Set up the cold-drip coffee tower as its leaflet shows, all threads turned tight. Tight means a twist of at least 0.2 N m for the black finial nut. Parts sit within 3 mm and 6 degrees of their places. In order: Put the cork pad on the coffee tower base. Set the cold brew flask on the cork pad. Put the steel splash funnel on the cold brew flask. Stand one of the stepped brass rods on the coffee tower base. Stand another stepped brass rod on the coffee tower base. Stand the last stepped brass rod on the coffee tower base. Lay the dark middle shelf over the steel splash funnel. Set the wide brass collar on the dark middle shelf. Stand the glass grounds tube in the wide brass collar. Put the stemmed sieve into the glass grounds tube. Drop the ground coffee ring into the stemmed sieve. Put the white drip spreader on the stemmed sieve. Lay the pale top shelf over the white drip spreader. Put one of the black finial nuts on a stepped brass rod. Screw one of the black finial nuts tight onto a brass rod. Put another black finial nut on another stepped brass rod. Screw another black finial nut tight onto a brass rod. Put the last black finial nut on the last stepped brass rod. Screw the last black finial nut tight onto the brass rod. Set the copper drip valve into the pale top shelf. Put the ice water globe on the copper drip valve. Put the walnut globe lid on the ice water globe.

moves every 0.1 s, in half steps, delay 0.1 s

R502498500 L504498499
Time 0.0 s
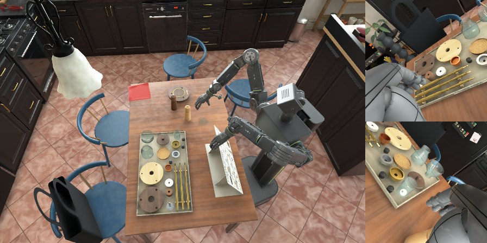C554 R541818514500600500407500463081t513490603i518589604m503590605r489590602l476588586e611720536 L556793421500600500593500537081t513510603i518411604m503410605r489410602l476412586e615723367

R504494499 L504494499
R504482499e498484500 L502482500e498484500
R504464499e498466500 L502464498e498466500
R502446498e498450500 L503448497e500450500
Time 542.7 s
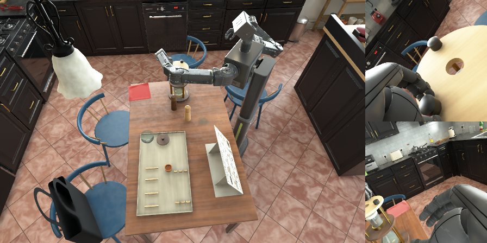C554 R597767657447550432421500562027t513520605i518559606m503559606r489560602l477561592e690775625 L475793597499600498469498405024t513478604i521441605m506442605r492464547l482465542e493735509

L506498498504392500500i500499500e512422496
L506498498502394500500e508454506
L504498498502390500500t500501500r500501501l500500501
L500496500502384502500i500501500r500501503l500501503
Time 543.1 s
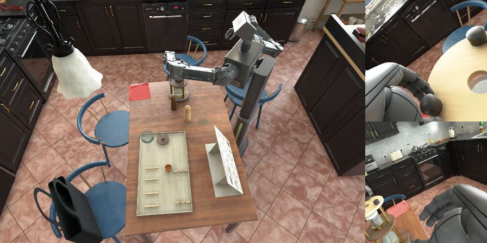C554 R597767657447550432421500562027t513520605i518559606m503559606r489560602l477561592e690775625 L475793597500600498534498406027t513480604i521440605m506440605r492464547l482465542e495723506

L498496500502380502500t500501500
L500496500502380502500t500501500i499500500m500499500l500500503
L500498500500380502500t500501500r500501505l501501504e509490590
L502498500498380502500r500501504l500501503e523466612
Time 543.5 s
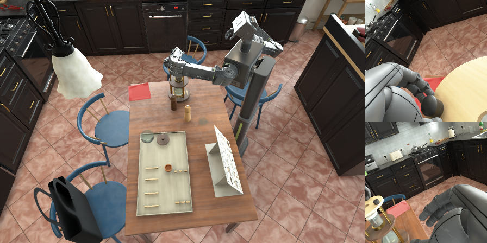C554 R597767657447550432421500562027t513520605i518559606m503559606r489560602l477561592e690775626 L475792597502600500587498450028t513481604i520441605m506440605r492465550l481466545e495722514

L502498498496382502500i500499500r500500503e539446626
L502496498496410504500r500500502l500500501e541450604
L502496498498448504500
L502496496l501500501
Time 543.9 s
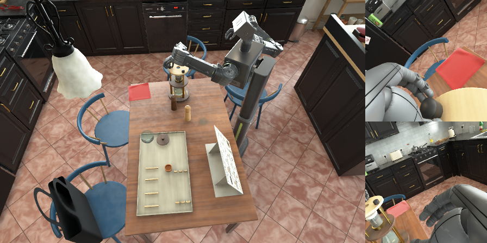C554 R597767657447550432421500562027t513520605i518559606m503559606r489560602l477561592e690774625 L475793598501600500599499515030t513482604i520439605m506439605r492466554l481467548e500715532

L500498494500494500500r500500501
hold
Lt500499500i500501500m500501500l500501501
Lt500495500i500505500m500505500
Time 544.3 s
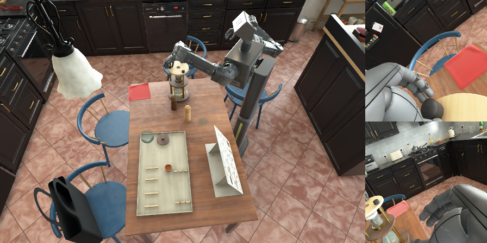C554 R597767657447550432421500562027t513520605i518559606m503559606r489560602l477561592e690775625 L475792597500600500597500524030t513482604i520439605m506439605r492466555l482467549e501714535

L502500498500502500500
L502500496500506500500t500501500i500505500m500505500
L500498494500512500500t501494498i500502499m500501499
L500498494500540500500t502482495i499507498m499506497r500500498l500499498
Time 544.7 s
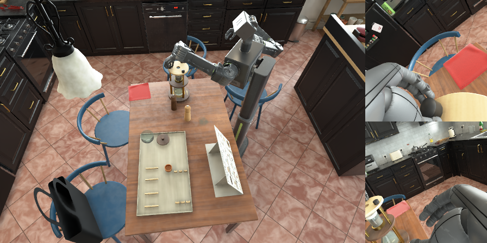C554 R598767657446550432421500562027t513520605i518559606m503559606r489560602l477561592e690775625 L476792598500600500597500523023t513480605i520444605m506444605r492466555l482468550e501714535

L500500496500576500500t503468488i498514495m499513494l501500498
L502500496500606498500t504465484i498516494m499515493r500500497e471522404
L500498496500618500500t503465483i498517494m499515493l501499498
L498498494502622500500t502469485i498515494m500514494r500500498l501500498
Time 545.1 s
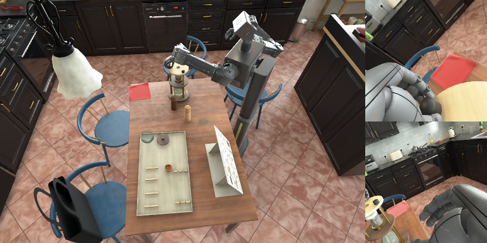C554 R598767657446550432421500562027t513520605i518559606m503559606r489560602l477561592e690775625 L476792598501600499599499486017t514476604i520446604m505446604r492466553l482467548e499714526

L498498494502622500500t500473488i498513495m500512495r500500498e483538408
L498498496502620500500t499478491i498510497m501509497r500500498l500500498
L498500496502614500500t498483494i498507498m500507498r500500498l500500498
L498500496504610500500t497489497i499505499m500504499r500500498
